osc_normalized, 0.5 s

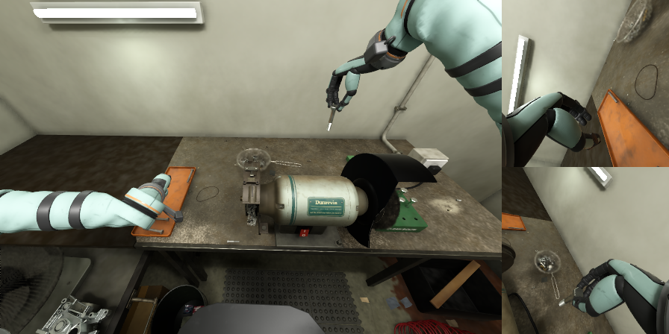R 510 -192 383, 0 0 -100, 94 35 1, 8, tips 13 27 104, 19 51 105, 3 45 105. L 436 294 126, 30 39 -87, -94 1 -33, 25, tips 13 -21 105, 17 -58 105, 4 -58 105. Base. Head 2 40. Camera 103 3 550, 73 2 -68, 3 -100 0

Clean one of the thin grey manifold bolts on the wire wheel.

[0.000, 0.000, 0.000, 0.000, 0.000, 0.000, 1.00, 0.006, -0.027, 0.011, -0.004, 0.008, 0.003, -0.001, 0.006, 0.000, 0.001, 0.002, -0.004, 0.000, 0.000, 0.000, 0.39, 0.000, 0.000, 0.000, 0.000, 0.000, 0.000, 0.000, 0.000, 0.000, 0.000, 0.000, 0.000, 0.000, 0.000]
